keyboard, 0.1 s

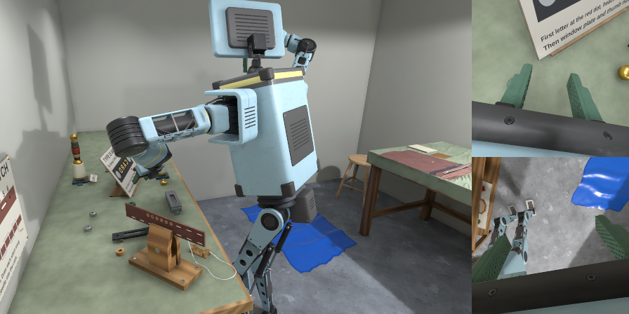R 85 83 1736, 0 100 0, 54 0 84, 110. L -396 517 1170, -55 73 42, 62 1 79, 46. Base. Camera 625, 1 33 94, 100 -2 0

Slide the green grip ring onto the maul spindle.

L> a2 f7 s16 e1 j1
